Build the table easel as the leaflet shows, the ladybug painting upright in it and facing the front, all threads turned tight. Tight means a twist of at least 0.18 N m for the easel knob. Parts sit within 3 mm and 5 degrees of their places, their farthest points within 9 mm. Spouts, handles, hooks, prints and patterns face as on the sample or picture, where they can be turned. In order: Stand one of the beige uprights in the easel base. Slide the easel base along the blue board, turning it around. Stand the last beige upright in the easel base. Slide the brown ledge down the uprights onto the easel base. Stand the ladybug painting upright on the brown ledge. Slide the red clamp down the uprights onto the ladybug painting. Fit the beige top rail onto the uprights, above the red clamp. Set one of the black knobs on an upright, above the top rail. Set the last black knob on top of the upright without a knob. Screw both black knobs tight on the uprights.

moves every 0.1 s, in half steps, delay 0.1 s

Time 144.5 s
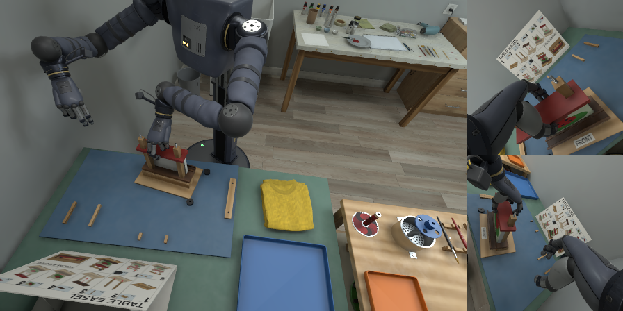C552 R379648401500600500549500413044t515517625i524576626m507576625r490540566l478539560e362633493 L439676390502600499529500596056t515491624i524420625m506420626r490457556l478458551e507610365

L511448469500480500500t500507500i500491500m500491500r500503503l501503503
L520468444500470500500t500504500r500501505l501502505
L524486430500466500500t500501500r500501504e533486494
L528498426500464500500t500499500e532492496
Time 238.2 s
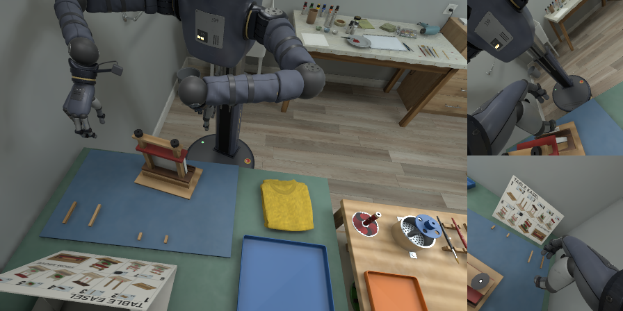C552 R398640381500600500479500402046t515516624i524577626m506577625r490540566l479539559e366584477 L486639393500600500488500401046t515484625i524423625m506422625r491460566l479461559e555592386

hold
hold
hold
hold
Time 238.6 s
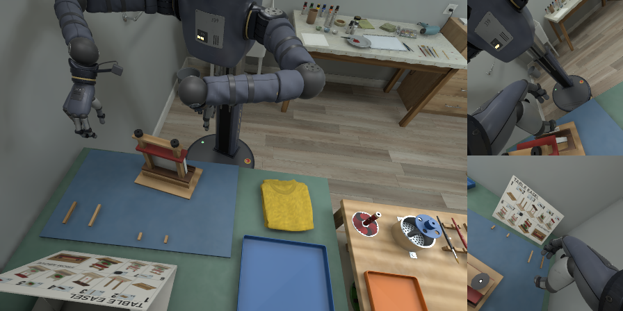C552 R398640381500600500479500402046t515516624i524577626m506577625r490540566l479539559e366584477 L486639393500600500488500401046t515484625i524423625m506422625r491460566l479461559e555592386

done
